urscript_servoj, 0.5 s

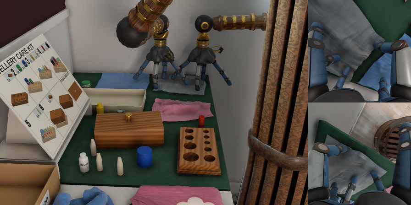R joints 56 43 -107 103 41 -88 -74, 538 -141 18, 0 0 -100, -63 78 1, 112, tips 0 -64 178, 137 0 165, 0 68 178, -137 0 164. L joints 21 43 -80 75 42 -86 1, 666 9 17, 0 0 -100, -63 78 0, 107, tips 0 67 178, 132 0 169, 0 -60 178, -130 0 171. Torso joints 505. Base. Camera -606 882 652, 75 -49 -44, -55 -83 -1
servoj([0.9785, 0.7495, -1.8696, 1.7958, 0.7111, -1.5346, -1.2857]) # right
rq_move(108) # right
set_thumb([0.000, -0.064, 0.178]) # right
set_index([0.137, 0.000, 0.165]) # right
set_middle([0.000, 0.068, 0.178]) # right
set_ring([-0.137, 0.000, 0.164]) # right
servoj([0.3632, 0.7569, -1.3973, 1.3109, 0.7415, -1.4979, 0.0139]) # left
rq_move(115) # left
set_thumb([0.000, 0.067, 0.178]) # left
set_index([0.132, 0.000, 0.169]) # left
set_middle([0.000, -0.060, 0.178]) # left
set_ring([-0.130, 0.000, 0.171]) # left
set_torso([0.505])
set_base([0.000, 0.000, 0.0000])

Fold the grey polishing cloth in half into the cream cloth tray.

servoj([0.9742, 0.7509, -1.8700, 1.7968, 0.7031, -1.5386, -1.2796]) # right
rq_move(111) # right
set_thumb([0.000, -0.065, 0.179]) # right
set_index([0.141, 0.000, 0.162]) # right
set_middle([0.000, 0.066, 0.179]) # right
set_ring([-0.142, 0.000, 0.161]) # right
servoj([0.3654, 0.7556, -1.3979, 1.3134, 0.7401, -1.4959, 0.0135]) # left
rq_move(124) # left
set_thumb([0.000, 0.063, 0.179]) # left
set_index([0.133, 0.000, 0.168]) # left
set_middle([0.000, -0.059, 0.179]) # left
set_ring([-0.138, 0.000, 0.164]) # left
set_base([0.000, 0.000, 0.0004])
